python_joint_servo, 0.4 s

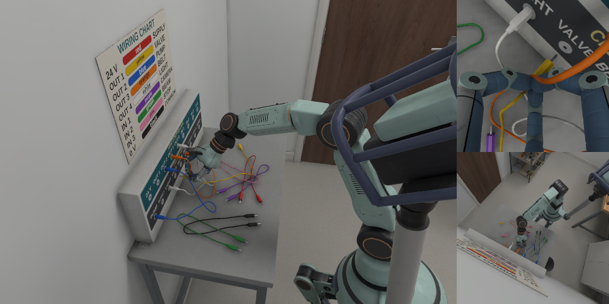R joints 8 12 93 48 44 22, 602 50 76, 48 44 -76, 55 -83 -13, 1, tips 0 -9 134, 7 3 130, -6 7 135. Torso joints 89. Base. Camera 131 664 829, 35 -68 -64, -89 -45 -2
arm.servo_j([0.131, 0.209, 1.627, 0.840, 0.770, 0.380])
arm.gripper.move(0.001)
arm.move_thumb(0.000, -0.009, 0.134)
arm.move_index(0.007, 0.003, 0.130)
arm.move_middle(-0.006, 0.007, 0.135)
torso.move(0.089)
base.move(0.000, 0.000, 0.000)

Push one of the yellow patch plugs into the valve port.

arm.servo_j([0.135, 0.215, 1.624, 0.855, 0.769, 0.367])
arm.gripper.move(0.000)
arm.move_thumb(0.000, -0.002, 0.129)
arm.move_index(0.004, 0.002, 0.129)
arm.move_middle(0.003, -0.001, 0.128)
